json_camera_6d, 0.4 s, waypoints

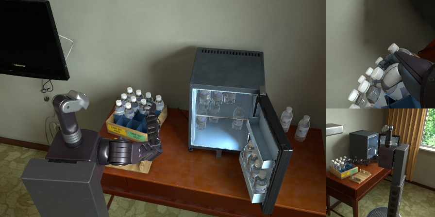R -113 -39 1959, -71 -48 53, 71 -46 54, 27, tips 11 16 104, 20 57 105, 5 55 105, -8 36 47, -18 35 42. Base. Camera 1425, -3 -75 -66
{"arm": {"position": [-0.113, -0.039, 1.959], "rotation": [0.013, -0.750, -0.661, 0.708, -0.460, 0.535], "gripper": 0.027, "thumb": [0.011, 0.016, 0.104], "index": [0.020, 0.057, 0.105], "middle": [0.005, 0.055, 0.105], "ring": [-0.008, 0.036, 0.047], "little": [-0.018, 0.035, 0.042]}, "base": [0.000, 0.000, 0.000]}

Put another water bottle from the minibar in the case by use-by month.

{"arm": {"position": [-0.113, -0.039, 1.959], "rotation": [0.012, -0.750, -0.661, 0.709, -0.460, 0.535], "gripper": 0.044, "thumb": [0.012, 0.012, 0.105], "index": [0.020, 0.066, 0.105], "middle": [0.005, 0.070, 0.105], "ring": [-0.008, 0.034, 0.052], "little": [-0.018, 0.034, 0.048]}, "base": [0.000, 0.000, 0.000]}
